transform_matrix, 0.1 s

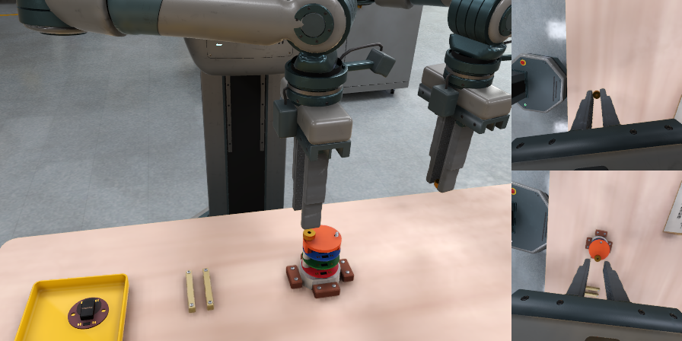R 646 40 126, 0 0 -100, 99 14 0, 30. L 549 269 97, -1 -1 -100, 95 31 -1, 16. Camera 1161 -69 532, -83 7 -55, 8 100 0
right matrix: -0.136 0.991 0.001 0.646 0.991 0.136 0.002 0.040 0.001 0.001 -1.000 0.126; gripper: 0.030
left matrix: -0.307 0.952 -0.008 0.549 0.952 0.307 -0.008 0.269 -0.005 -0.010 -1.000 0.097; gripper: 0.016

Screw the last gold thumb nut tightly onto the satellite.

right matrix: -0.281 0.960 0.000 0.642 0.960 0.281 0.001 -0.001 0.001 0.000 -1.000 0.144
left matrix: -0.718 0.696 -0.006 0.566 0.696 0.718 -0.003 0.235 0.002 -0.007 -1.000 0.118; gripper: 0.000
